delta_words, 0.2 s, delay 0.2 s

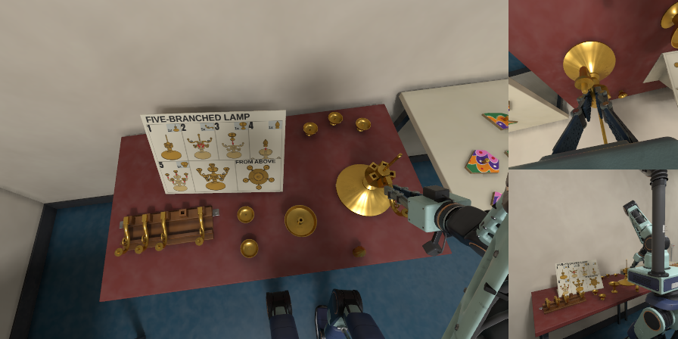R 362 644 229, -8 80 59, -99 0 -13, 11. Base. Camera 814, -4 90 43, 100 4 0

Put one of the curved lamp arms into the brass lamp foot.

R down 6 close 11
